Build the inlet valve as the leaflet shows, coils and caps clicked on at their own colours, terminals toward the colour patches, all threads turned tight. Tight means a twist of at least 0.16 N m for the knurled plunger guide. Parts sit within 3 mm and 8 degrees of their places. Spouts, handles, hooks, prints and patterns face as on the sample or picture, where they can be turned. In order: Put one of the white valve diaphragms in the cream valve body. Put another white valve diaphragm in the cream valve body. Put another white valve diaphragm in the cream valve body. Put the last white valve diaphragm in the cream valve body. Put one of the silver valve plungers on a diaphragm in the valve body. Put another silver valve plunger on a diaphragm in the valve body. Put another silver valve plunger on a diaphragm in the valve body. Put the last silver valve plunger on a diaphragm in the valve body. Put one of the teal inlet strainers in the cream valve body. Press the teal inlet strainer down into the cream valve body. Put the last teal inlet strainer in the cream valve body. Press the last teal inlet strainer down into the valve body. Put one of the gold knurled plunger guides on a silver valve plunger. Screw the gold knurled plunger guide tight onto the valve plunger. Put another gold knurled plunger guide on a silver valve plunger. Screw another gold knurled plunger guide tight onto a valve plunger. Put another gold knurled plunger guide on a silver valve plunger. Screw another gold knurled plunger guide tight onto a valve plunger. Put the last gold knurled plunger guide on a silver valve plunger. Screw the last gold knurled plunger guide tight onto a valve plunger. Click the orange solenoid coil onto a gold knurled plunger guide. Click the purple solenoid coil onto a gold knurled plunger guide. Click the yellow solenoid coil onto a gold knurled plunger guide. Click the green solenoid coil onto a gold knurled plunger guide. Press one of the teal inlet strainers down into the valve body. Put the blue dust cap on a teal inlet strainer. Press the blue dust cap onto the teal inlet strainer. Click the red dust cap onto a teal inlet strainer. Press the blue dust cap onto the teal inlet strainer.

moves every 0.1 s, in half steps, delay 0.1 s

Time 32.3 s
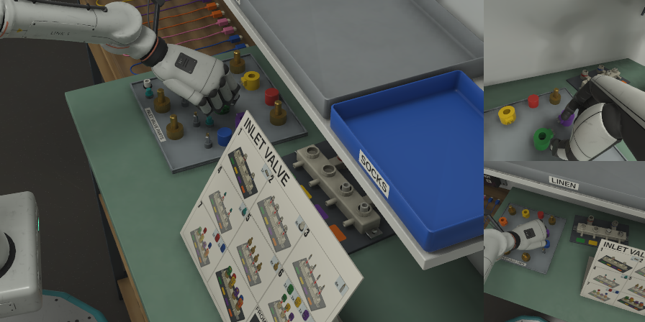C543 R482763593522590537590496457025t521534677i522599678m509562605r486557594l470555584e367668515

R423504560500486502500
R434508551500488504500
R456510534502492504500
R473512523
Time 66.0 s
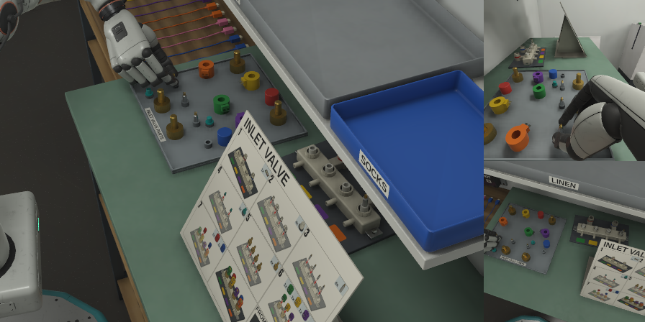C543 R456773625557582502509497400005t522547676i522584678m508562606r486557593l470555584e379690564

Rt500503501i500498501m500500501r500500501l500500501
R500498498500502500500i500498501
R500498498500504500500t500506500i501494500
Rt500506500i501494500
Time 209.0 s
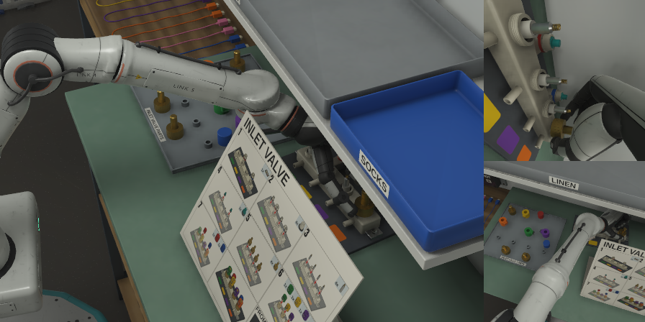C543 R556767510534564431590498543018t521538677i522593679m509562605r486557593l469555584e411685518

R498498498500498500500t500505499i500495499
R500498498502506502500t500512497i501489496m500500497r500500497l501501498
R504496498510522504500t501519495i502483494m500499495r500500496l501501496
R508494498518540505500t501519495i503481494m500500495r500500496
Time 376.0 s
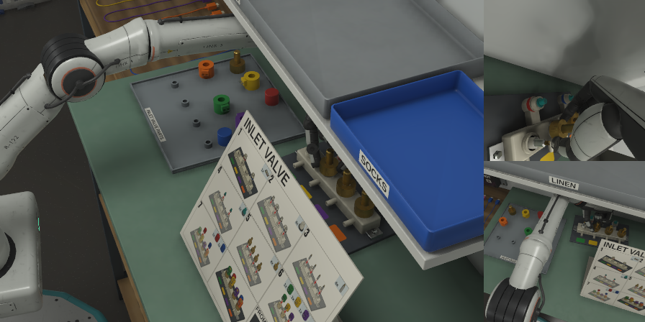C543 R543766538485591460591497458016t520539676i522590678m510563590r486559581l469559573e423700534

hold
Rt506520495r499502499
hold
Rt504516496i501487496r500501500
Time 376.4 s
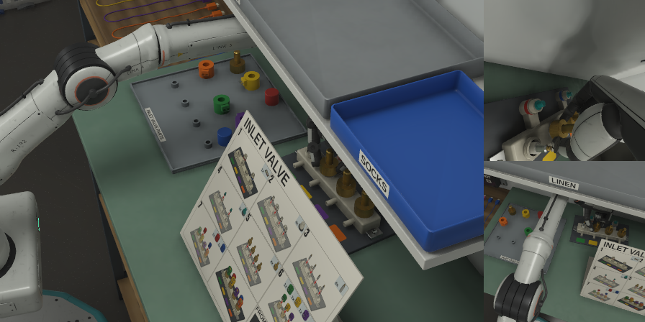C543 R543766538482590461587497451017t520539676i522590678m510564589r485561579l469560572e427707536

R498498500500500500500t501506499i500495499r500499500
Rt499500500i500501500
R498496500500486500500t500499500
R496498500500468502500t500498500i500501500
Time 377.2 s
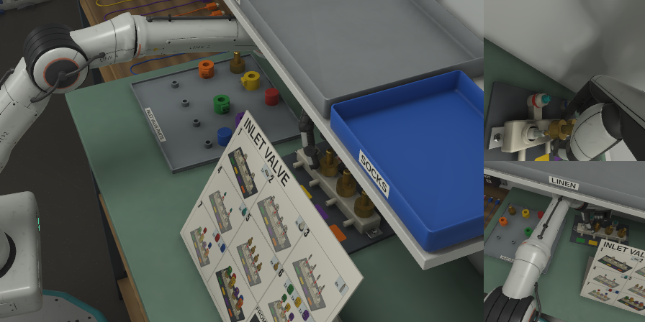C543 R543766538500589454600498496025t520533677i522597678m510563592r486559582l469558574e414689528

R488498499502430500500m499500509r500498510l501498507
R492498496502440498500t501501500m500500505r500498507
R492500496502448498500m500500503r500499506l500500502
R492498496502454500500m500500503r500500503l501500502
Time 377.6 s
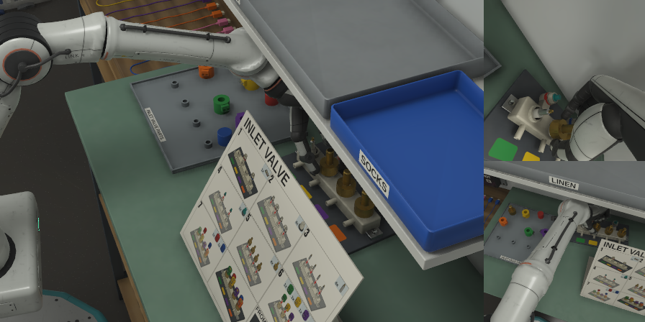C543 R542766538521588458591499542025t521534677i522599678m509562600r486557591l469556581e404681520

R494496494502460500500m500500503l501500502
R498498494502466500500m500500503r500500501l501500503
R498500496502480500500m500500503r500500501
Rm500500503
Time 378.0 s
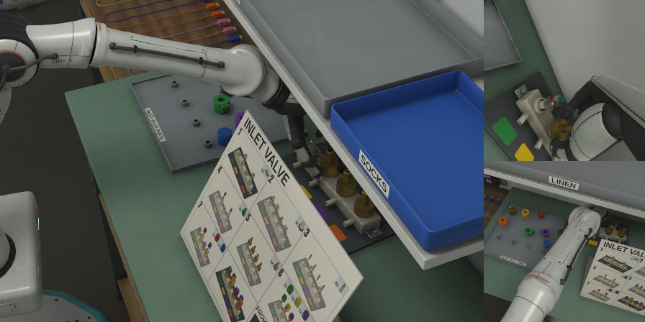C543 R542766538530588464578499562025t521534677i522599678m509562603r486557593l470556584e402679517

hold
R500498498502500500500
Rm499500502
hold
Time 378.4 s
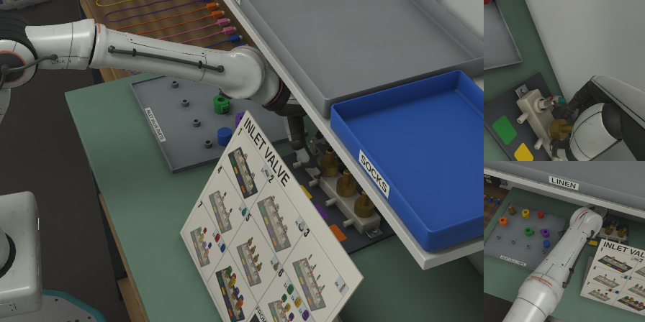C543 R542766538530589465578498563025t521534677i522599678m509562605r486557594l470556584e402679517

Rt500503500i499498500
Rt500506500i499496500m500501501
Ri499495500
Rt500501500i500495500
Rt500499500i500494500
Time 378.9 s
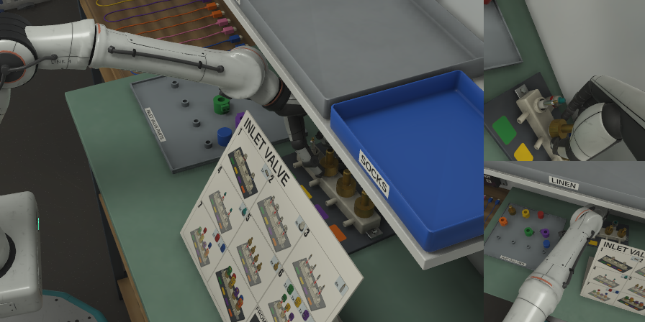C543 R542766538530589465578498563020t521538677i521596678m509562605r486557594l470556584e402679516

Ri500494500
Rt500505499i500496499
Rt501512497i501490497m500500497r500500497l500500498
Rt502519496i503484495m500500495r500500496l501500496
Rt502519495i503482494r500500496
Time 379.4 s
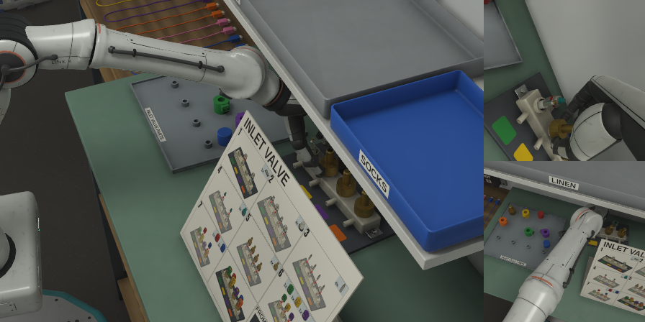C543 R542766538530589465578498563017t521538677i521592678m509562604r486557593l470556584e402679516

Rt502519495i503482494m500500495r500500496l501501496
R498498500500498500500m500500496r500500496l501501496
Ri502482495m500500496r500501496
R498498500500498500500m500500496r500501496l500501497
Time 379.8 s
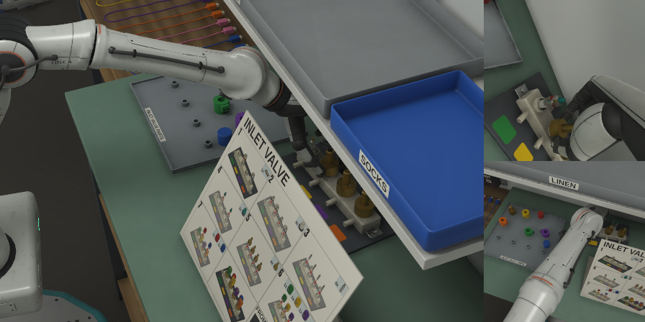C543 R542766538531589465577498563016t521540676i522592678m509562598r486557587l470557578e402679516

Rm500500496r500501496l500501497
R498498500500512500500m500500496r499501496l500501497
R500498502502526500500m500501496r499501497
R502498504502536500500i503481495m500501497r499502498l500501498
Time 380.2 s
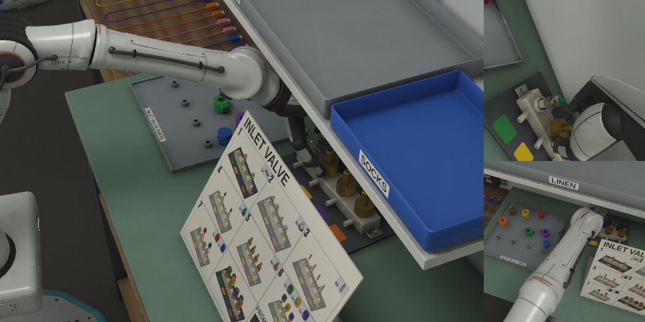C543 R542766538528589464581498559016t521540676i521592678m509562592r486558582l470558574e403679517

R502498504500542500500
R504498502500546500500m500501499r500502498l500501499
R504498502500552500500
R506498502500562500500
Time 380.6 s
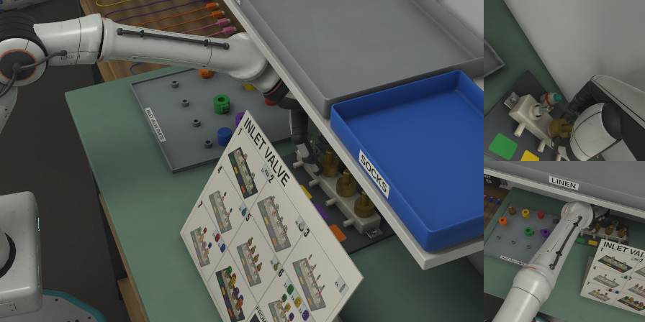C543 R542766538517589459594498535016t521540676i521592678m509564590r486560580l469559572e405681521

R506498502500570498500
R506498502500570498500
R508498500498568500500
R506498500498560500500
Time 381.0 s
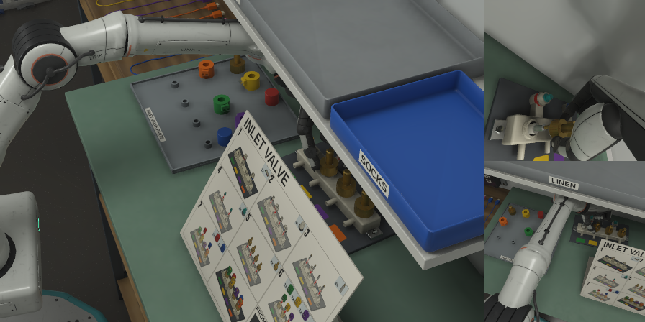C543 R543766538494590458598497480017t521539676i521592678m509564589r486561579l469560572e419695531

R504498500498548500500
R502498500498528500500
R500498500498512500500
hold
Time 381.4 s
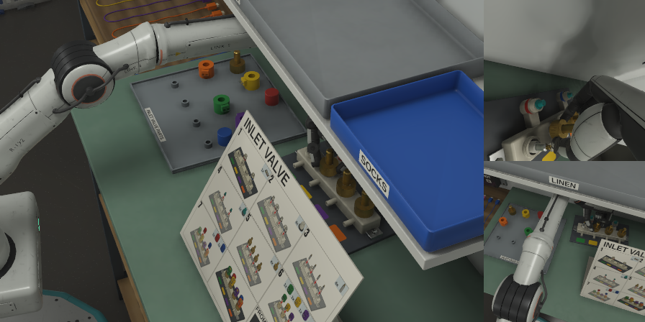C543 R543766538482590461588497452017t520539676i521591678m509564589r486561579l469560572e427706536

hold
Rt503513497i502488497
Rt500503499i500497499
R498498500500484500500t500499500i500501500
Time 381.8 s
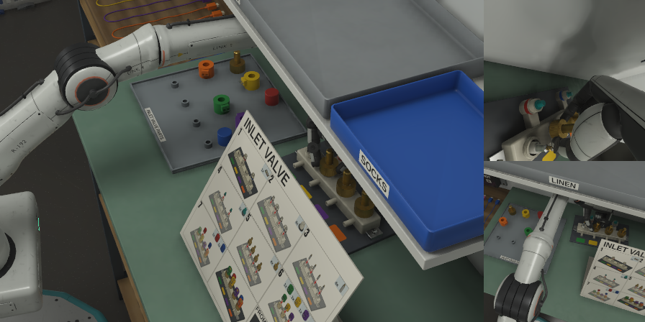C543 R543766538481590461587497451018t520539676i521592678m509564589r486561579l469560572e428707536

R496498502500466500500t500499500i500501500
R492496500500450500500t500499500i500502500
R492498500500440500500t500498500i500502500
R490498498500432500500t500496500i500504500
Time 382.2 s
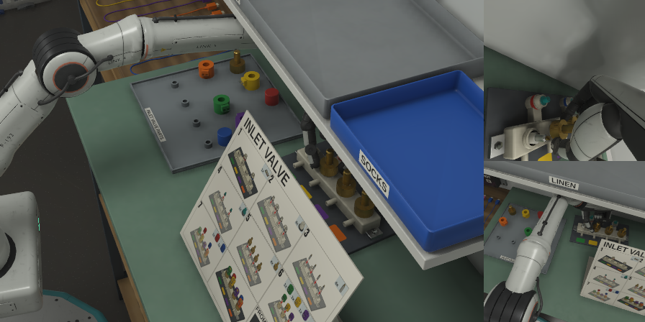C543 R543766538492589456598498478021t520537676i521594678m509564589r486561579l469560572e420697532

R490498498500426500500t500498500i500504500m500498504r500499502l501498503
R490496498500430498500t501499500i500503500m500499508r500499505l500498505
R490498496502440498500m500499508r500496507l501497508
R492500496502448500500m500501506r500498508
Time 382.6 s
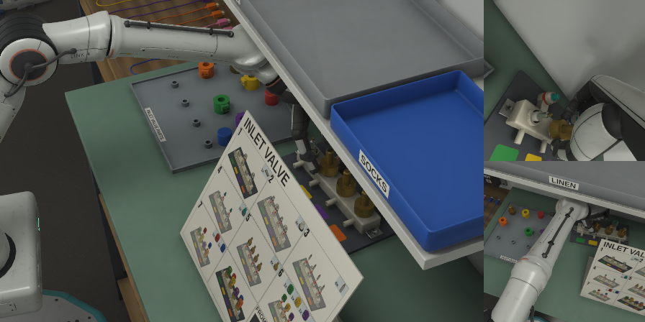C543 R542766538515588456596499529025t520534676i521598678m509562595r486559584l469557576e408683524

R494498494502454500500m499501505r500500505l500500504
R496496494504462498500m500500503r500501505l500500502
R498496494504468498500m500500503r500500503l501500502
R498498496502482500500m500500503r500500503l501500502
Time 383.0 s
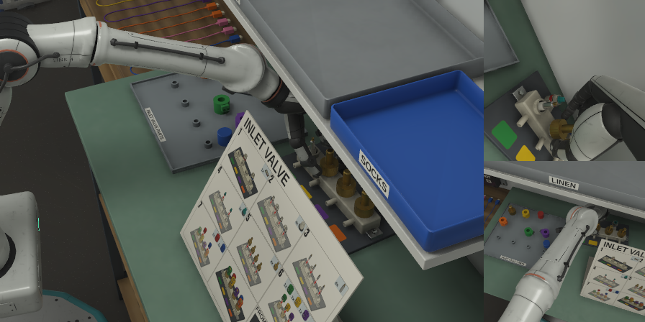C543 R542766538529588463581498559025t521534676i522599678m509563601r486558591l469556582e403679518

Rt501500500m500500503r500499502l501500502
Rm500500503
Rm500499502l500499501
Rt500503500i500496500
Rt500504500i500495500
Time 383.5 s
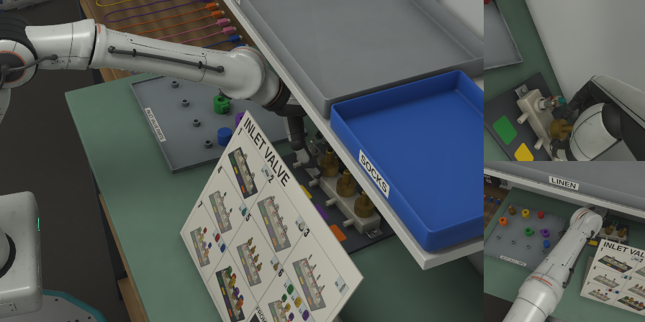C543 R542766538530589465578498563025t521534676i522599678m509562604r486557594l470556584e402679517

Rt500504500i500495500
Rt500504500i500495500
Ri500495500
Rt500498500i500494500
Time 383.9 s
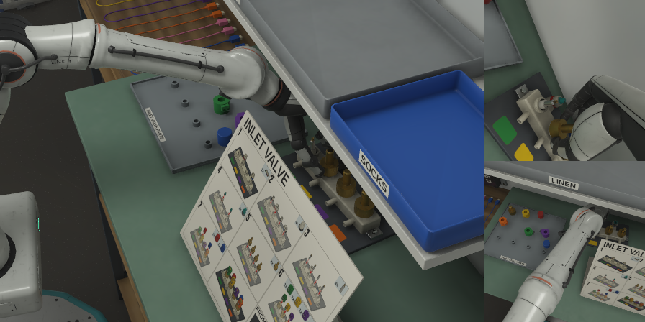C543 R542766538530589465578498563018t522538676i522593678m509561605r486557594l469555584e402679517

Rt500504499i500495498r500500499
Rt501512497i502489496m500500496r500500496l501501497
Rt501518495i502483494l501501496
Rt501518496i502482495m500500495r500500496l501501496
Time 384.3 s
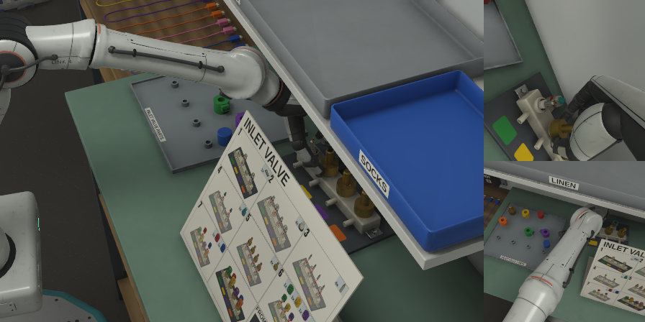C543 R542766538530589465578498563015t522539676i522591678m509562603r486557591l470556582e402679517

Rm500500495r500500496l501501496
R498498500500498500500i503482495r500500496
Rm500500496r500501496l500501497
R498498498500496500500m500500496r500501496l500501497
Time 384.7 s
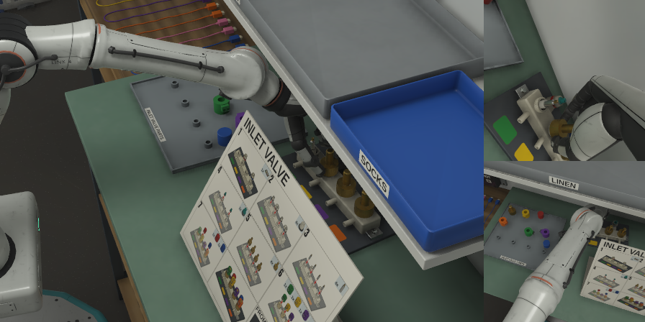C543 R542766538530589465577498563015t521540676i522590678m510562597r486557586l470557578e402679516

R498498498500500500500m500500496r499501496l500501497
R500498500502514500500m500500496r499501496l500501497
R500498502502526500500
R502498502500536500500m500501497r500502498l500501498
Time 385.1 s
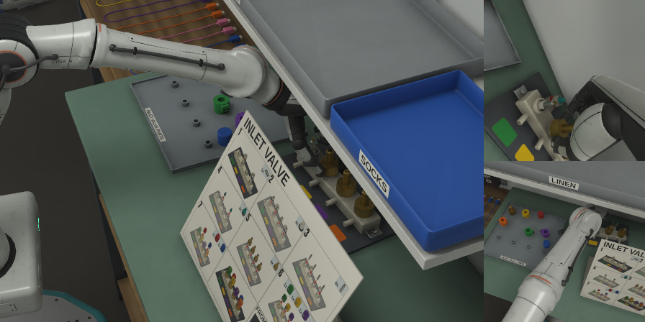C543 R542766538528589464581498558015t521540676i522590678m510562592r486558581l469559574e402679517

R502498502500544500500
R504498502500546500500
R504498500500550500500t503517496m500501499r499502499
R506498500500562500500
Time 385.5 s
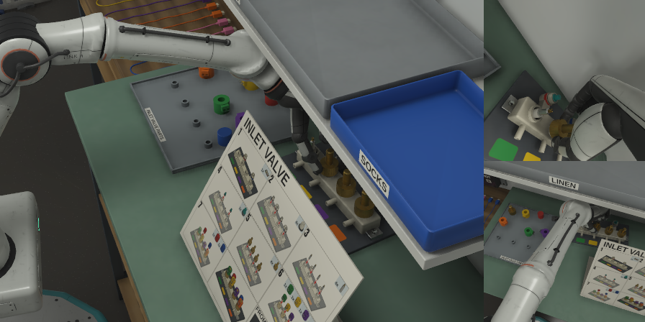C543 R542766538515590458596498529015t520540676i522590678m510563589r486560580l469559572e406682521

R508498500500572500500
R506498500498572500500
R506498498498568498500
R504498498498556498500
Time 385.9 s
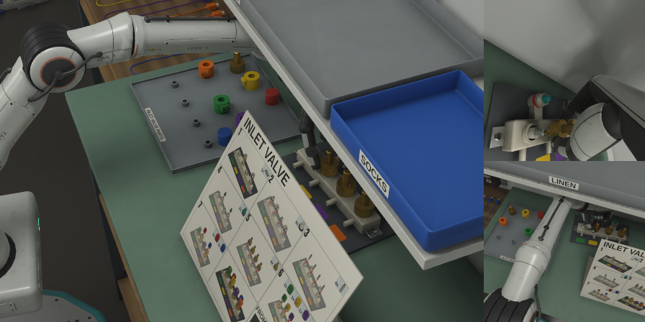C543 R543766538490590458596497472016t521539677i522590678m510564589r485561579l469560572e420696532

R502498498498544500500
R500498498498526502500
Rt504518495i502484495
R498498500498502500500
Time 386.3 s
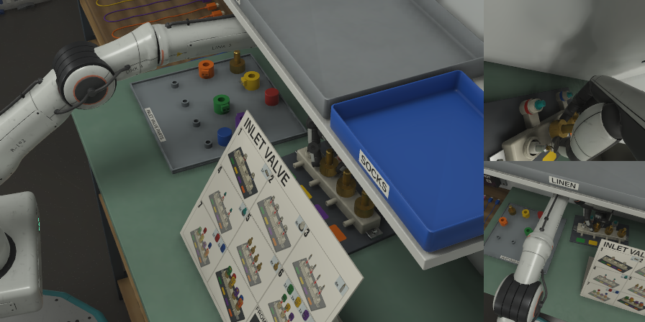C543 R543766538482590462587497452016t520539677i522590678m510564589r485561579l469560572e427706536

hold
R498498500500500500500
Rt503515496i502486496
Rt501506499i501494499
Rt500499500i500501500
R498498500500488500500t500499500
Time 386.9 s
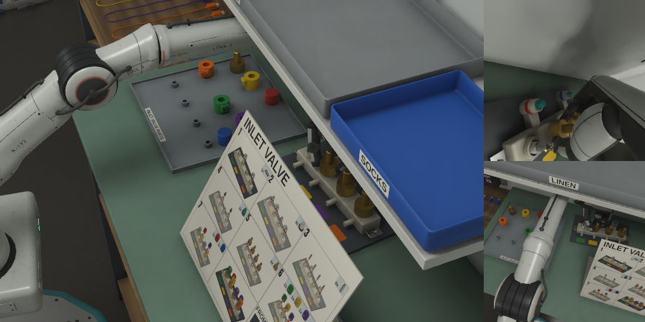C543 R543766538481590461587497451017t520539676i522591678m510564589r485561579l469560572e427707536

R496498500500470500500t500498500i500501500
R494496498500454500500t500498500i500502500
R492498498498442500500t500496500i500505500m500500501r500500501l500500501
R490498498498432500500t501496500i500505500m500499508r500499502l500499502
